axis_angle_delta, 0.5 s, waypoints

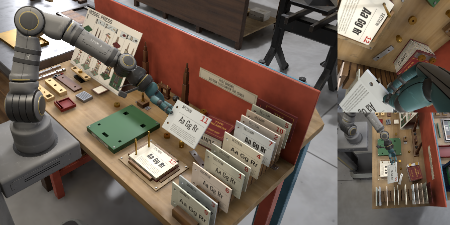R 404 -318 1094, -4 -99 -14, 61 8 -79, 0, tips 14 34 103, 17 45 105, 1 43 104. Base. Camera -235 -948 1765, 56 57 -60, 72 -69 3

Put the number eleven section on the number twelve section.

position: -3.1 5.2 -3.7; rotation: 0.02 1.00 -0.06 24.0; thumb: 0.3 2.9 -1.7; index: -0.1 -2.2 -1.2; middle: 0.3 -1.0 -0.5
base: 0.0 0.0 0.0
